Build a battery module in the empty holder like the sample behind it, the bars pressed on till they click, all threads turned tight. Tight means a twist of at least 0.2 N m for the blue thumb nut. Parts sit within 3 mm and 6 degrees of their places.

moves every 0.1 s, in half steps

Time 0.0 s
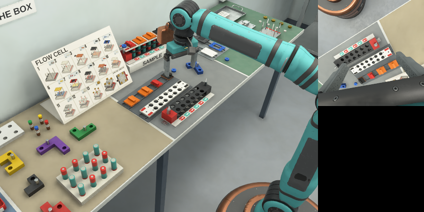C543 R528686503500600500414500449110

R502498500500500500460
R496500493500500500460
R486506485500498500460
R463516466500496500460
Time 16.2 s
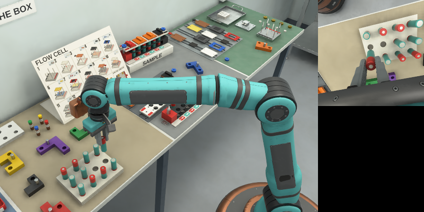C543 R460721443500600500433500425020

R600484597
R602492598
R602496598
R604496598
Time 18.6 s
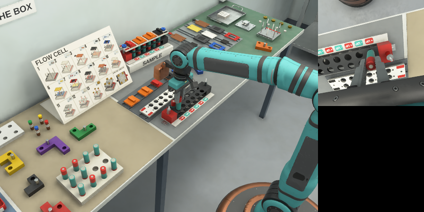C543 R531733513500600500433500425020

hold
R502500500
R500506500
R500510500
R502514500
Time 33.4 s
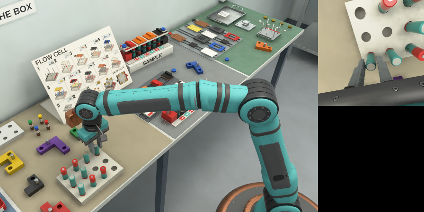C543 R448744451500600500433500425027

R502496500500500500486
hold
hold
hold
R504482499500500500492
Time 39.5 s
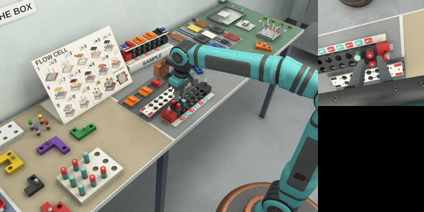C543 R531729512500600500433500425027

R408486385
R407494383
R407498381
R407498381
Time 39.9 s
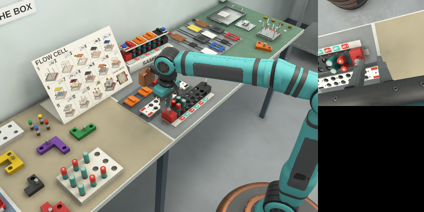C543 R514727492500600501433501425027

R407500381
R407498383
R407498383
R407500383
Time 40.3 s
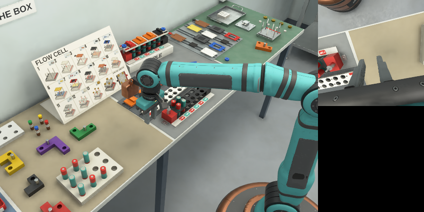C543 R498727473501600501433501425027

R407498383
R407500383
R407498383
R407498381
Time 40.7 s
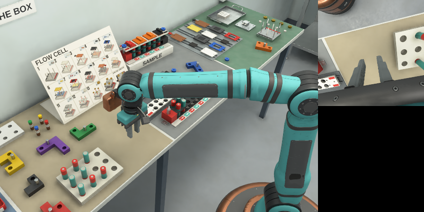C543 R483727454500600501433501425027

R407500381
R407504383
R411512388
R425524403
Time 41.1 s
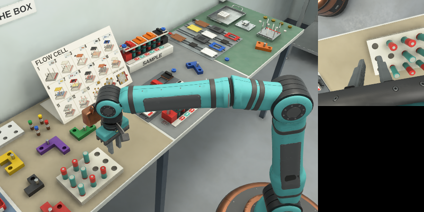C543 R469727438501600501433501425027

R442532422
R463530449
R481522474
R496514491
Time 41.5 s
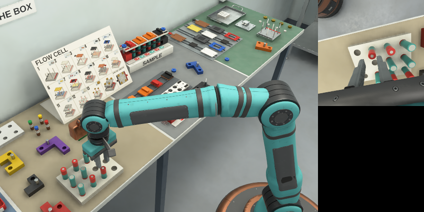C543 R459733425500600500433501425027

R501504498
hold
hold
R502520500
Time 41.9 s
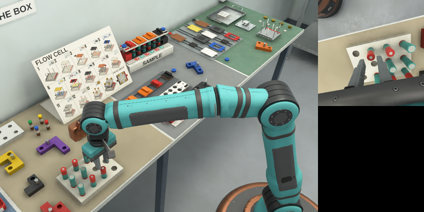C543 R459734425500600500433500425027

R502542500
R502558500
R502554500
R502536500
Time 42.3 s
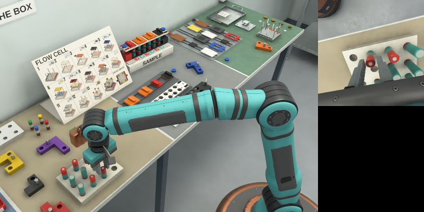C543 R458742425500600500433500425027

hold
hold
hold
hold
R504496499500500502486
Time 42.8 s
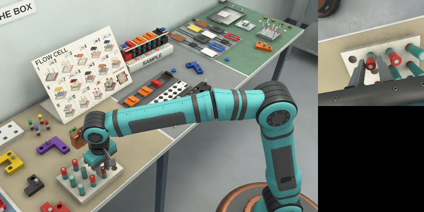C543 R458744425500600500433500425026

hold
hold
hold
R502484500500500500492
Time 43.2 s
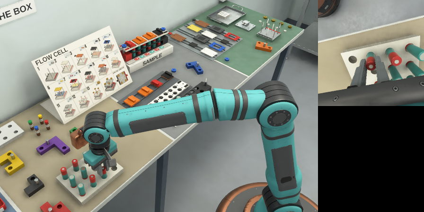C543 R459744425500600500433500425020

R502460500
R505426505
R514396515
R529384536
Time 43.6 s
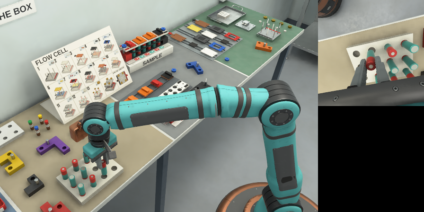C543 R459735426500600500433500425020

R548392562
R564418585
R579444602
R585468611
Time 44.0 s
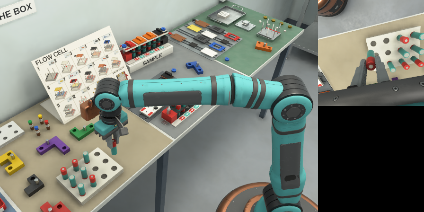C543 R470720440499600500433499425020

R588484616
R589492618
R589496618
R589496618
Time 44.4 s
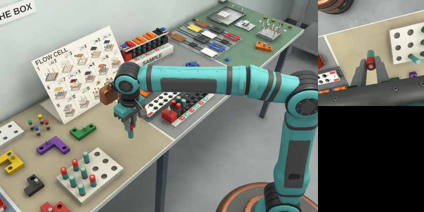C543 R484719459499600500433499425020

R589498618
R591498618
R591496618
R591496618
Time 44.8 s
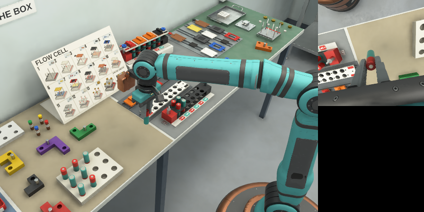C543 R496719476499600500433499425020

R589496618
R589498618
R589498618
R589498620
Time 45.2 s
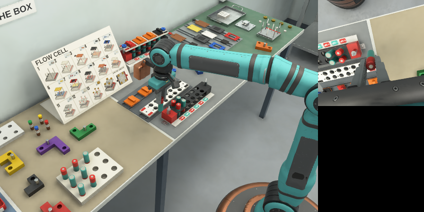C543 R510719495499600499433499425020

R589498620
R589498620
R591502618
R588512616
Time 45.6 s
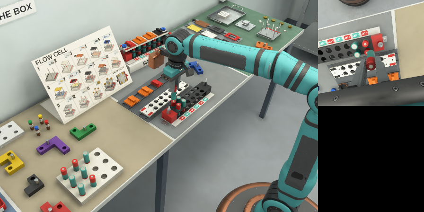C543 R527719516499600499433499425020

R585530613
R568548592
R546564563
R524564531
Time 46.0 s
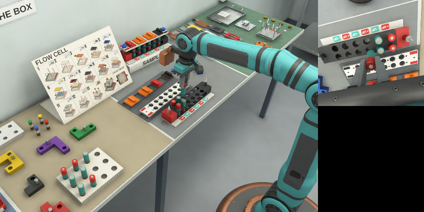C543 R537727530499600500433499425020

R509548512
R504528501
hold
hold
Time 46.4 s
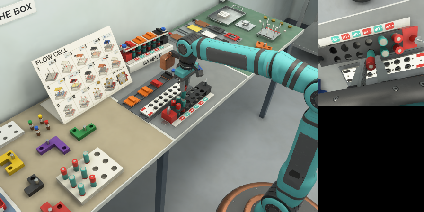C543 R538733531500600500433500425020

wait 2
R500502500
R500508498
R501512498
R501516498
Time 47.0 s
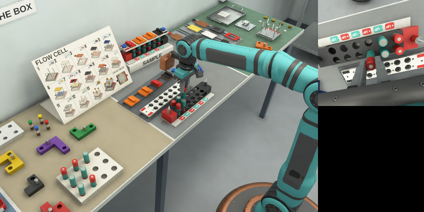C543 R537734531500600500433500425020

R502528500
R502544500
R502548500
R502544500
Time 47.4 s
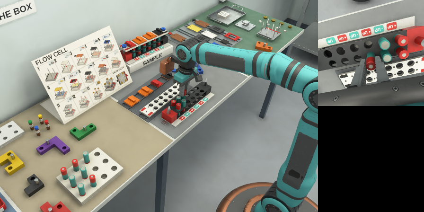C543 R537740531500600500433500425020

R502526500
R502512500
hold
hold
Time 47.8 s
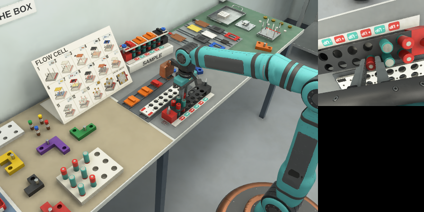C543 R537744531500600500433500425020

hold
R501498498500500500510
R501498498500500500507
hold
R502498500
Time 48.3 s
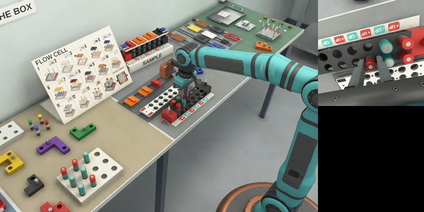C543 R537744531500600500433500425027

R502484500
R502460500
R493434487
R477412466
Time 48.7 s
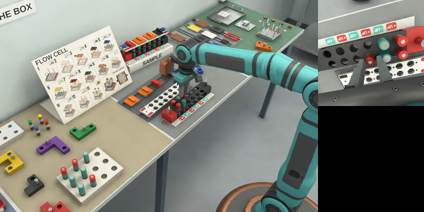C543 R537738530500600500433500425027

R458414438
R439432412
R425458395
R416478385
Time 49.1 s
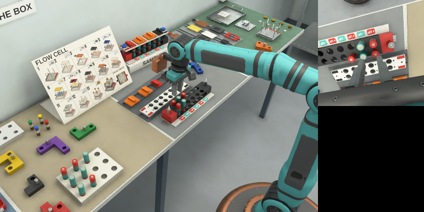C543 R528728519500600501433500425027

R415492381
R415496379
R415498379
R413498379
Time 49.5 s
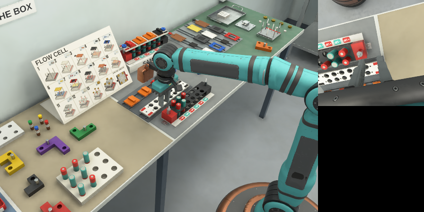C543 R512727498500600501433501425027

R413498379
R413500379
R415498379
R415498381
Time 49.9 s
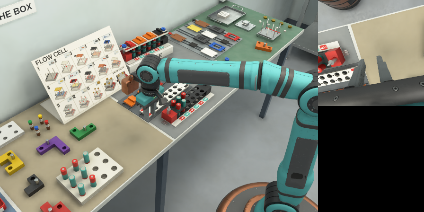C543 R498727479500600501433501425027

R415498381
R413500381
R415500379
R413498379
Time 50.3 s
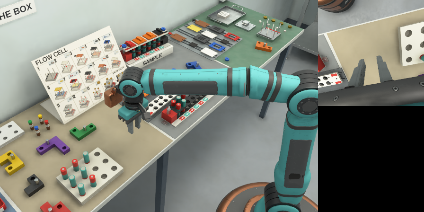C543 R483727459500600501433501425027

R415498379
R415498379
R415498379
R415498381
